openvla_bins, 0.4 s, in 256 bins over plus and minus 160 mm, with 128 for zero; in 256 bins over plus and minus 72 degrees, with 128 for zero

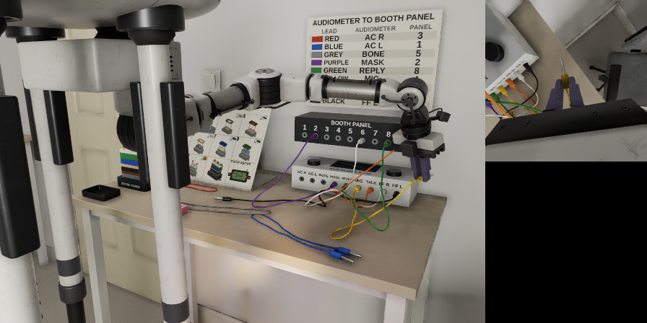R 462 36 1021, 29 87 41, 54 20 -82, 12. Base. Camera 438, -1 -97 -26

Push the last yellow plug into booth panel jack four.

78 70 141 128 107 122 1 128 128 128
